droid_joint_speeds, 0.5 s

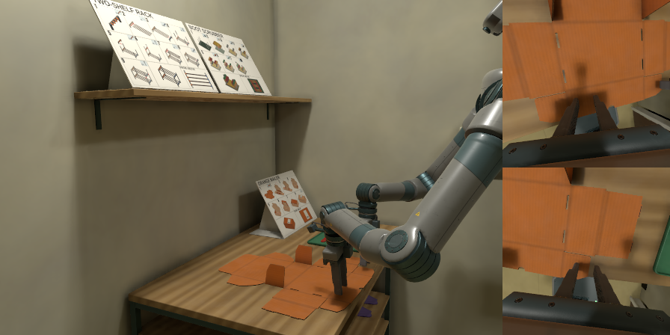R joints 32 30 -60 106 45 -91 65, 482 -124 850, 1 10 -100, -9 -99 -10, 36. L joints 29 31 -51 101 51 -86 44, 507 136 852, -2 -24 -97, -8 -97 24, 36. Torso joints 904. Base. Camera 188 1375 1412, 45 -88 -13, -89 -45 -2

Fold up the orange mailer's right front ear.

[0.01, -0.07, -0.02, -0.08, -0.03, 0.01, 0.00, 0.72, -0.01, -0.02, -0.01, -0.06, -0.01, 0.04, -0.04, 0.72, -0.001, 0.000, 0.000, 0.000]
